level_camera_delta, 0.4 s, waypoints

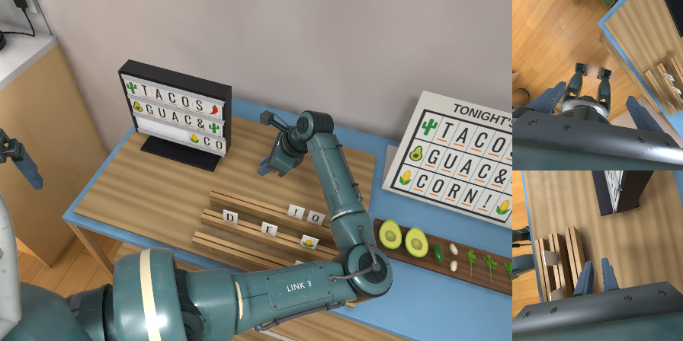R 65 686 531, -43 89 15, 30 -1 95, 16. L -369 452 288, 0 100 0, 95 0 30, 110. Base. Camera 832, 5 80 60, 100 -7 0

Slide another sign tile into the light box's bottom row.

R579501354500500500500 L500500500500500500500 B500500500
